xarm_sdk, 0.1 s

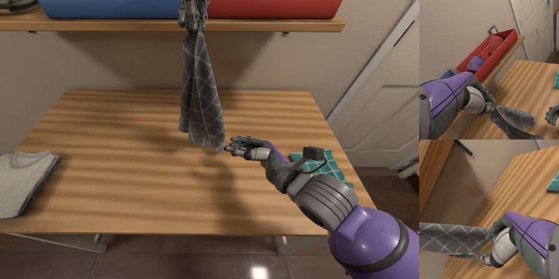R 421 -59 963, 38 91 -16, 79 -41 -45, 31, tips 15 24 124, 21 70 125, 4 70 125, -12 70 121. L 511 27 1207, 0 0 -100, -90 43 0, 0, tips 15 -45 125, 23 -54 127, 2 -47 125, -13 -47 122. Base. Head 0 52. Camera 158 0 1318, 62 0 -78, 0 -100 0
right.set_servo_cartesian([421.1, -59.1, 962.6, -109.9, -61.6, -5.0])
right.set_gripper_position(275)
right.move_thumb(15.2, 24.0, 124.2)
right.move_index(21.1, 69.9, 125.4)
right.move_middle(4.1, 70.2, 125.4)
right.move_ring(-12.2, 70.2, 121.3)
left.set_servo_cartesian([510.9, 26.7, 1207.2, 179.9, 0.1, -115.2])
left.set_gripper_position(0)
left.move_thumb(14.6, -44.9, 124.6)
left.move_index(23.2, -54.1, 126.7)
left.move_middle(2.2, -47.0, 125.2)
left.move_ring(-12.6, -46.9, 121.8)
base.move(0.0, 0.0, 0.0)
head.move(0.1, 51.5)

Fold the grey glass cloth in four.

right.set_servo_cartesian([424.3, -42.3, 957.1, -106.1, -59.3, -10.4])
right.move_thumb(15.4, 23.7, 124.3)
right.move_index(21.1, 69.5, 125.5)
right.move_middle(4.0, 71.0, 124.9)
right.move_ring(-12.3, 70.7, 121.3)
left.move_thumb(18.3, -73.4, 110.7)
left.move_index(19.2, -33.4, 117.8)
left.move_middle(4.4, -38.7, 120.6)
left.move_ring(-12.6, -47.6, 121.7)
base.move(0.0, 0.1, 0.0)
